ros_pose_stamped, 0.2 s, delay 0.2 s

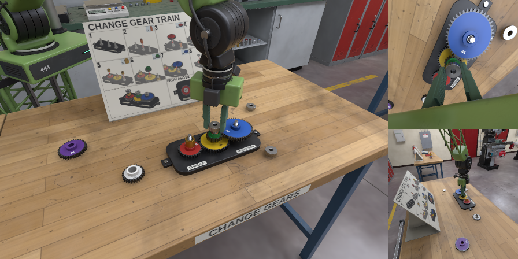R 877 -101 919, 0 0 -100, 99 10 0, 30. Base. Camera 1048 -540 1279, -37 70 -61, 89 45 -2
pose: {position: {x: 0.8770, y: -0.1012, z: 0.9193}, orientation: {x: 0.670, y: 0.743, z: 0.000, w: 0.001}}
gripper: {position: 0.0303}
base: {forward: 0.0000, left: 0.0000, turn_left: 0.000}

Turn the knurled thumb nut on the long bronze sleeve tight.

pose: {position: {x: 0.8780, y: -0.1003, z: 0.9193}, orientation: {x: 0.875, y: 0.483, z: -0.001, w: 0.001}}
gripper: {position: 0.0000}
base: {forward: -0.0001, left: -0.0001, turn_left: 0.000}
